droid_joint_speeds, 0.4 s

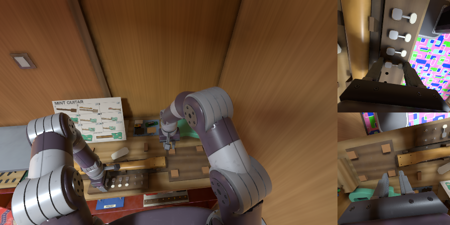R joints -20 26 18 99 0 37 20, 434 -53 201, 0 0 -100, 0 100 0, 30. L joints 20 33 38 105 1 4 69, 345 290 43, -1 0 -100, -100 0 1, 57. Torso joints 761. Base. Camera 25 -7 841, 71 -8 -70, -10 -99 0

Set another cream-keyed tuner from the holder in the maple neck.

[0.00, 0.00, 0.00, 0.00, 0.00, 0.00, 0.00, 0.68, -0.01, -0.01, 0.03, -0.02, -0.25, 0.00, 0.26, 0.62, 0.000, 0.000, 0.000, 0.000]
